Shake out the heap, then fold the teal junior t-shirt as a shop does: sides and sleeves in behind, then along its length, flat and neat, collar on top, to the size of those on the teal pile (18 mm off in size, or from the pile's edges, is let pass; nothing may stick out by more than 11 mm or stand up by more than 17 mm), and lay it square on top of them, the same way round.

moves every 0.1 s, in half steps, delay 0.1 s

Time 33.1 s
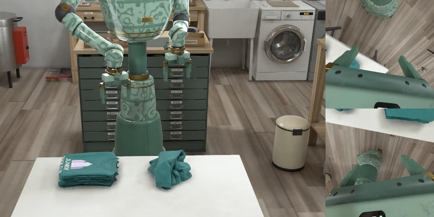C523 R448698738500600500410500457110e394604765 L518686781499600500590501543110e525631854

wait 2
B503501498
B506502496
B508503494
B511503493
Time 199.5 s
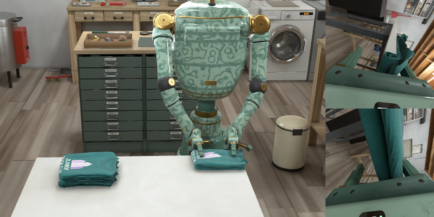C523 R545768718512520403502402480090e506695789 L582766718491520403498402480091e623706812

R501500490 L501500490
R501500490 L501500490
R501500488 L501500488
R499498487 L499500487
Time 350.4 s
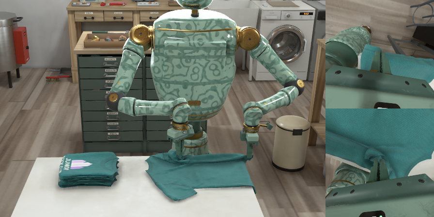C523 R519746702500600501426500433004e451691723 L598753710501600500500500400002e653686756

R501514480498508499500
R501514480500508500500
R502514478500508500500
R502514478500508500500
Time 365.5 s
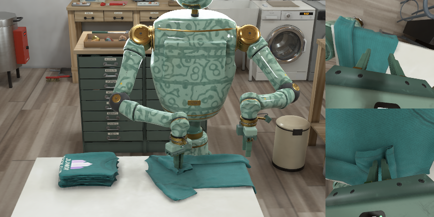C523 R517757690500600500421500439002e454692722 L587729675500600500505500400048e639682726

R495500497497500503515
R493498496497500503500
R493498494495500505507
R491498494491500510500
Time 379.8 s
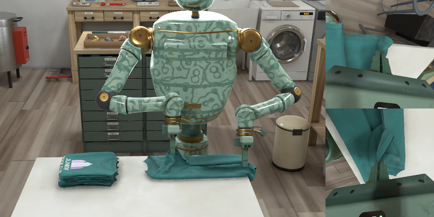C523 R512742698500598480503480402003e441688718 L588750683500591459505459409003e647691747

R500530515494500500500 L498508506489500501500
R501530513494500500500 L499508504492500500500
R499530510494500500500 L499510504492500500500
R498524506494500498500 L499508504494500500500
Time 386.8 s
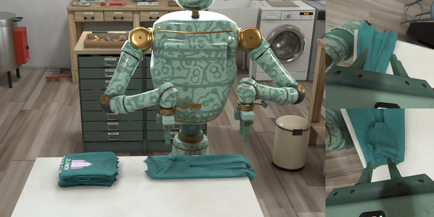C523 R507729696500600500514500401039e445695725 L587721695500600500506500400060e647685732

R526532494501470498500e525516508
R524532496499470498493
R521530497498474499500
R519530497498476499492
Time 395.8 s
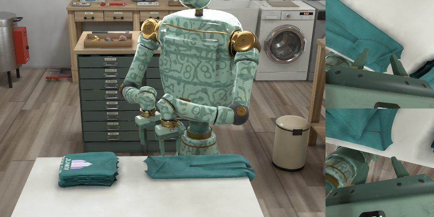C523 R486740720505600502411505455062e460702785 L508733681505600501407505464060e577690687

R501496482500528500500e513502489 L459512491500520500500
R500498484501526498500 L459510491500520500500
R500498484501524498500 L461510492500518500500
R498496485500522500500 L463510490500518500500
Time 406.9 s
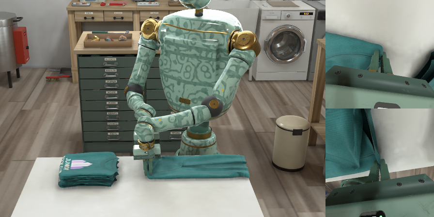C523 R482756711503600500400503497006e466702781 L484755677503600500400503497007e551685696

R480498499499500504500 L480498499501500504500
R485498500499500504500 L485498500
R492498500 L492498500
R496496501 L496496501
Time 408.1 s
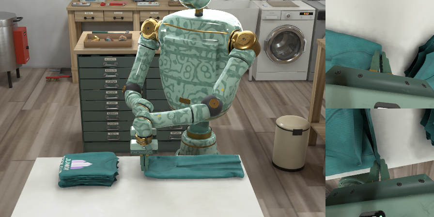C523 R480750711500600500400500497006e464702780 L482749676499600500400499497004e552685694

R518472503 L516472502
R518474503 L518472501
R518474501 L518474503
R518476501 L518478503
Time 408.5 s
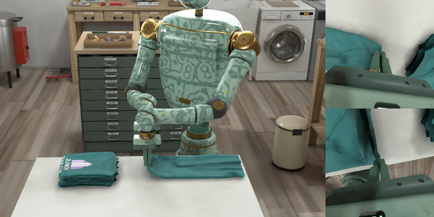C523 R484744711500600500400500497006e467703779 L485743677500600500400500497004e557686692

R520476501 L520478503
R522476502 L522478502
R524476502 L524476502
R524478502e499494487 L527476501
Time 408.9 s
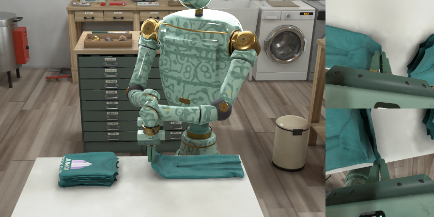C523 R488738711500600500400500497006e469702777 L490738677500600500400500497004e563688690

R526478503e484486483 L526478503
R528478503e474482479 L528478503
R526480503e473480476 L528480503
R518486501500500500500 L518488503
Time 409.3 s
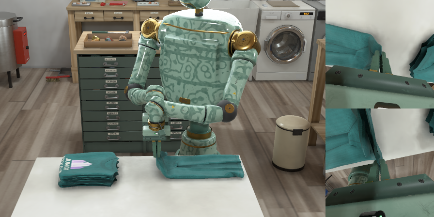C523 R493734712500600500400500497006e466700774 L495733677500600500400500497004e567688688

hold
L500498500
hold
hold
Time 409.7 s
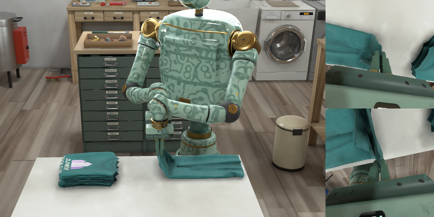C523 R496733712500600500400500497006e464699772 L498732677500600500400500497004e569688687

hold
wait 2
B497503500
B493509500
B489516500
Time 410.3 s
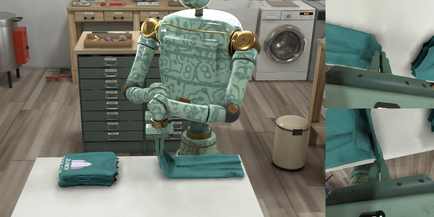C523 R496733712500600500400500497006e465699772 L498732677500600500400500497004e569688688

B485521501
B481526501
B478531500
B475535500
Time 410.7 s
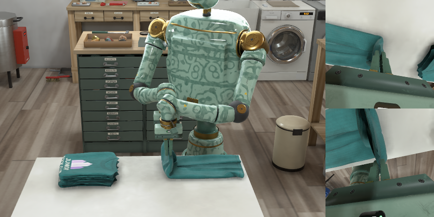C523 R507733712500600500400500497006e475699773 L508732678500600500400500497004e580688688

B472537501
B471539501
B470540501
B470541501
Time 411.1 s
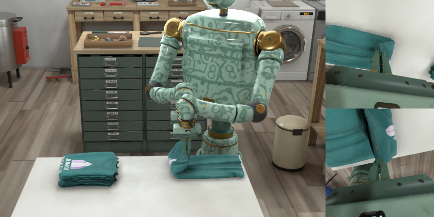C523 R526733713500600500400500497006e495699773 L528732678500600500400500497004e599688689

B471540501
B473538500
B475535500
R498500501 L498500501 B477531501
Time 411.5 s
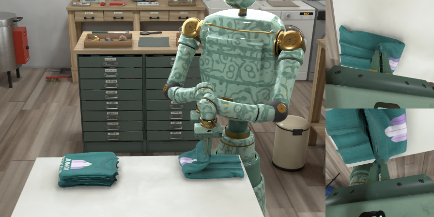C523 R547733714500600500400500496006e515699774 L549732679500600500400500496004e620688690

B480527501
B484522500
B488516500
B492510500
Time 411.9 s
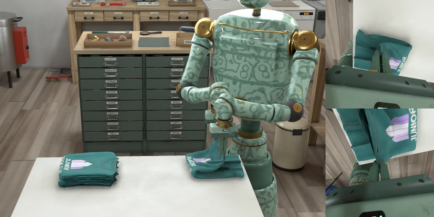C523 R563733714500600500400500496006e532699775 L565732680500600500400500496004e637688691

hold
hold
hold
hold
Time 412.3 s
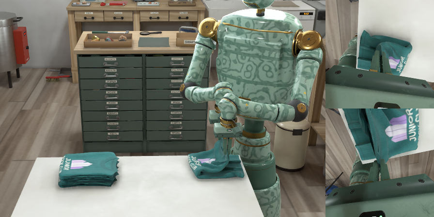C523 R565733715500600500400500496006e533699775 L567732680500600500400500496004e638688691

hold
hold
R508508500500500508500e499494489 L508508500500500508500
R515514500499500518500e495488478 L515516500499500518500
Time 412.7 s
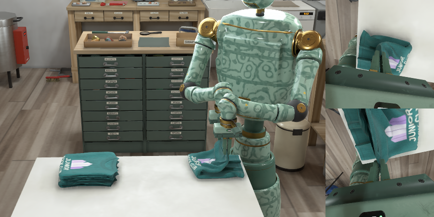C523 R565733715500600500400500496006e533698774 L567732680500600500400500496004e640689691

R520516501498500522500e497484472 L519518499498500522500
R520518501498500522500e499484471 L519516499498500522500
R516518502499500520500e511488474 L516518500499502520500
R514518502499500520500e522496479 L515518500499502520500
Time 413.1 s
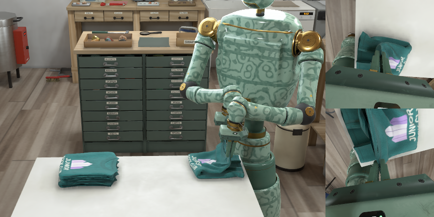C523 R569737715484599499401484496006e534695769 L571736680484599499401484496004e652694694

R516516500499500520500e521492476 L515518500498500522500
R515516500499502520500e516486471 L515518500498500522500
R512516501499502520500e517488473 L513516499501500521500
R510516501499500520500e519488474 L510516501501500521500
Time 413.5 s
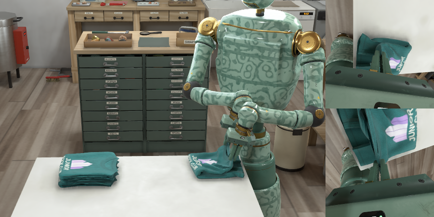C523 R572740714471596499404471497006e537694765 L573739680471596499404471497004e660696696

R512514501499500520500e518482470 L510516501499500520500
R510514501499500520500e519478468 L510514501499500520500
R510516503499500518500e520480470 L510516501499500520500
R508516502499500518500e526490478 L508516500499500520500
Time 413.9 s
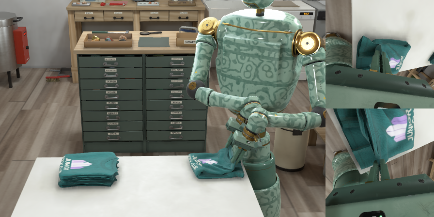C523 R574744715455589499411455498006e542689757 L576743680456590499410456497004e671699701

R508514500499500518500 L506516500499500518500
R510514501499500518500 L508514500499500518500
R510514501499500518500 L508514500499500520500
R508514502499500518500 L506514502499500520500
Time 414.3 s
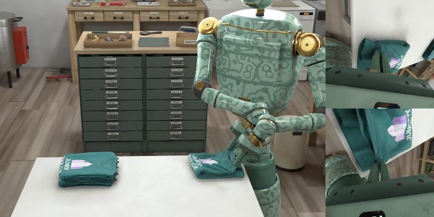C523 R576748715445583498417445498006e548689755 L577746679445584498416445497004e676699704

R506514502500500516500 L506514502499500518500
R504512501498500516500 L504512499500500516500
R502508501499500510500 L502508501499500510500
R502502501499500504495 L502504501499500504500
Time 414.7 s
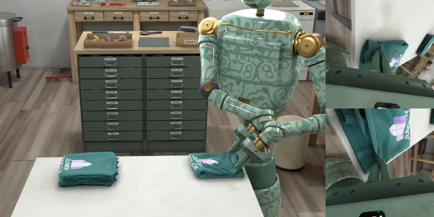C523 R577751715433575498426433498006e557689754 L578750679434575498425434498004e682700707

hold
hold
hold
hold
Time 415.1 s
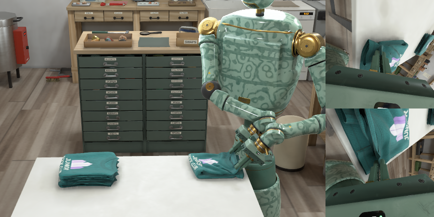C523 R577751715433574498426433498004e557690754 L579750679433574498426433498004e682700708

Re496492493
Re493478478
Re493466469
Re496462466
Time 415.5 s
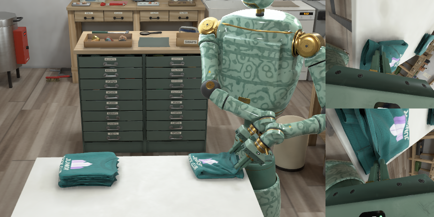C523 R577751715433574498426433498004e556688752 L579750679433574498426433498004e682700708

Re499470473
R502498501 L502498501
R504500501 L506498500
R506500500 L509500498
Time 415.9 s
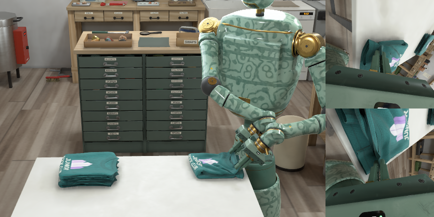C523 R577751715433574498426433498004e556682747 L579750679433574498426433498004e683700708

R508500500 L509502498
R510500501 L509500498
R508500502 L509500498
R508500502 L509500498
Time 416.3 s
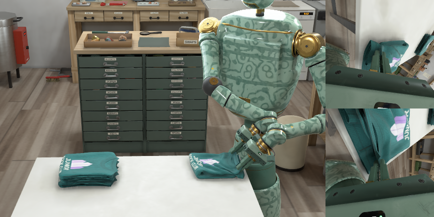C523 R579751715433574498426433498004e558682747 L581750679433574498426433498004e685699707

R508500502 L509500498
R506500502e507492496 L507500498
R504500501e506490493 L504500499
hold
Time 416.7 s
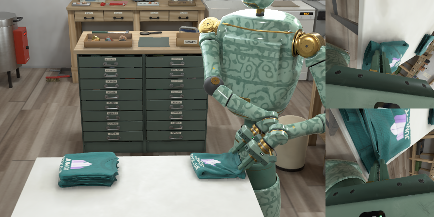C523 R581751715433574498426433498004e559681746 L582750678433574498426433498004e686698707

hold
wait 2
R498500501 L498500499
R496500501 L494500500499500502500
R494500500 L492500500
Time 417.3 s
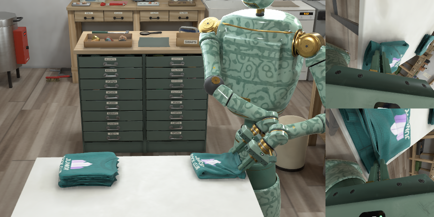C523 R580752715433574498426433498004e559681746 L582750678433574498426433498004e685698707

R493500502 L492498500499500502500
R491500502 L490498499499500502500
R491498502 L490500499499500504500
R492498500 L490500499
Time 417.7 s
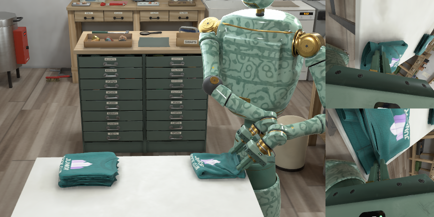C523 R579752715433574498426433498004e558681746 L580750678432573498427432498004e684699707

R492500500 L489500501
R493500502 L492500500499500502500
R495500503 L494500500
R498500501
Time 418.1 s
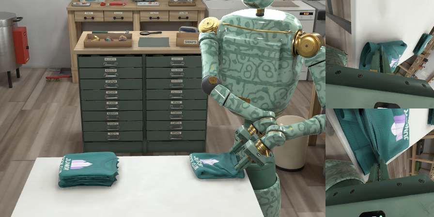C523 R577752715433574498426433498004e556681746 L578751678431572498428431498004e683699707

hold
hold
R496498501500500500510 L496496499501498502510
R491496502500500500512 L492494500502500501512
R490494499 L490494499500500500500
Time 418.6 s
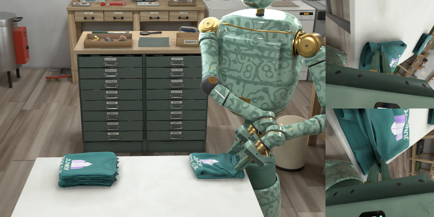C523 R577752715433574498426433498015e555681746 L578750678430572498428430498004e682699707

R494494498500500500508 L494496500498500499520
R498494499 L498494501e496504507
L499494502
R504496501501500498500 L504496501
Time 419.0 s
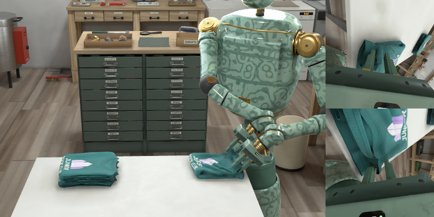C523 R575751715433574498426433498024e554680746 L576749678431572498428431498024e681700707

R508496502501500496500 L510496501
R516494502500500492500 L516496500
R522496502501500490503 L522494502502500501503
R525496500501500490500 L525494500
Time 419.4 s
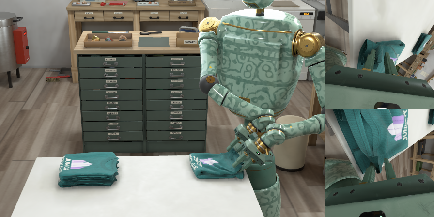C523 R577750715436577498424436498024e553680746 L578749678431572498428431498024e683699708

R527496501501500488500 L527496501500500500500
R527496501499500487500 L526496503
R526496503499500489500 L526496503
R526496503501500490500 L527496501
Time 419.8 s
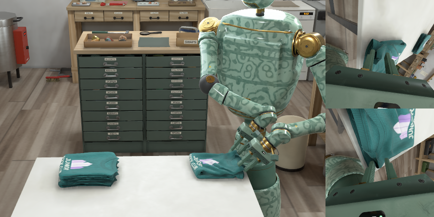C523 R583749715442582498418442498027e554680745 L584748678431572498428431498027e688697708

R529496501501500488500 L527496501
R527494501501500488500 L527494501
R524494502501500488500 L524492502
R518494503499500487500 L518494503
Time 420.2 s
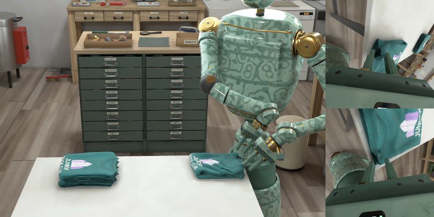C523 R588748715449586499414449498027e554680745 L589747678431572498428430498027e694694708

R512492501499500487503 L512492501500500500503
R506490500501500488500 L504490499
R502488501502500486504 L500490500501500496503
R498486501502500486500 L498486501500500492500
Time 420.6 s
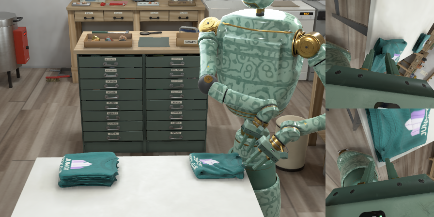C523 R591746715457590499410457498030e552679746 L592745678431572498428431498030e697693707

R496484501500500485503 L496484501501500490503
R494480500500500485500 L494482500501500488500
R492476500502500486500 L492478500500500484503e477504484
R488474499502500486500 L490474497499500479500
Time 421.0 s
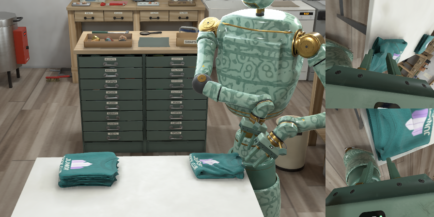C523 R591743716467595499405467498037e545679746 L592742678436577498423436497036e695692705

R484472500502500486505 L488474497502500478500
R481470501500500485500 L486472498502500476500
R479468501500500485503 L484468498501500473505
R475464500502500484500 L480466499502500469500
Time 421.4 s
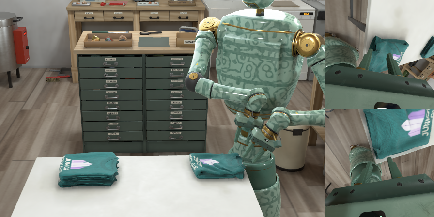C523 R587736715479598499402479497045e534676748 L589736678451587499413451497044e685692697

R471462499502500484503 L478464498502500468503
R468462498500500484500 L474462495501500465500
R465460499500500484500e450492524 L472460497501502465503
R461456500502500484500e450490526 L468456496501500463500
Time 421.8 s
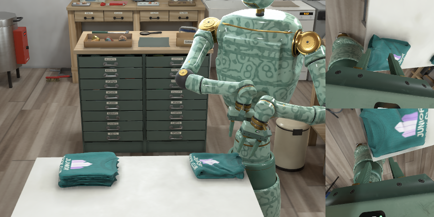C523 R582729715489599499401489497048e525674751 L585729677470595499405470497047e672690689

R459458500502500484500 L468456496501500463500
R473474499501500490500 L478470496500500477500
R492490500501500498503 L494490500500500492500
L504500501
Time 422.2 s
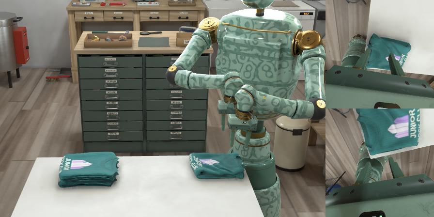C523 R574721715500600500400500497048e516672756 L578721677492600500400492497050e654681681

R504500499500500500500
hold
R498500501
hold
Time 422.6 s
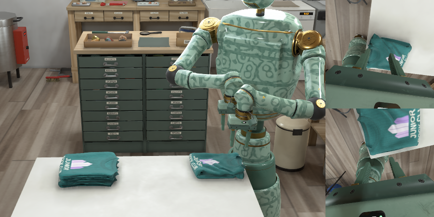C523 R574721715500600500400500497051e516672756 L578721677493600500400493497050e654681680

hold
hold
hold
B503496500
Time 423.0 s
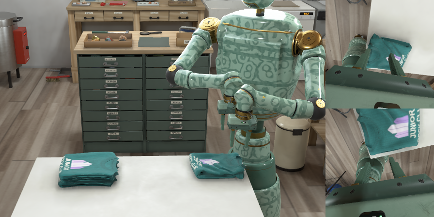C523 R574721715500600500400500497051e516672756 L578721677493600500400493497050e654681680

B507489500
B513481500
B517474500
B521468500
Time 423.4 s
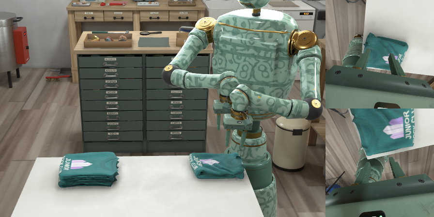C523 R566721715500600500400500497051e507672756 L570721677493600500400493497050e645681680

B524464500
B526462500
B526462500
B525463500
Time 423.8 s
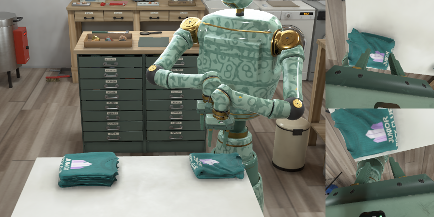C523 R546721714500600500400500497051e488672756 L551721676493600500400493497050e626681680

B523465500
B521470500
B517476500
B512483500
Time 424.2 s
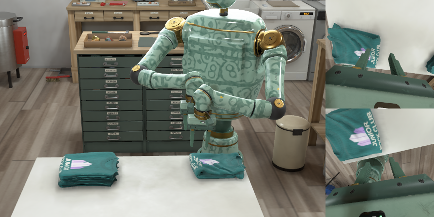C523 R530721714500600500400500497051e473672755 L535721676493600500400493497050e610681680

L504498501 B506490500
hold
hold
hold
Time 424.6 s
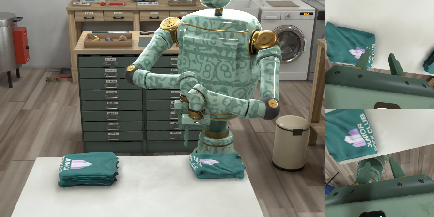C523 R528721714500600500400500497051e470672756 L532721676493600500400493497050e607681680

hold
hold
hold
hold
